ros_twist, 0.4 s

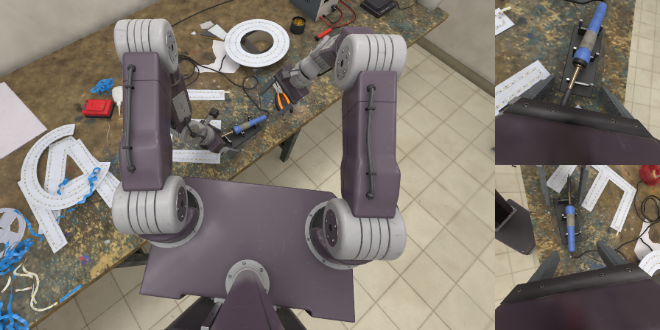R 509 -16 123, -4 50 -87, 67 66 34, 86. L 391 135 18, 33 -34 -88, -71 -70 0, 104. Camera -2 8 814, 36 4 -93, 11 -99 0

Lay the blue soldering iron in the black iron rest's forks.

right_twist: {linear: {x: -0.004, y: -0.048, z: 0.068}, angular: {x: 0.00, y: -0.02, z: 0.01}}
right_gripper: {position: 0.110}
left_twist: {linear: {x: -0.001, y: 0.001, z: 0.001}, angular: {x: 0.00, y: 0.00, z: 0.00}}
left_gripper: {position: 0.103}
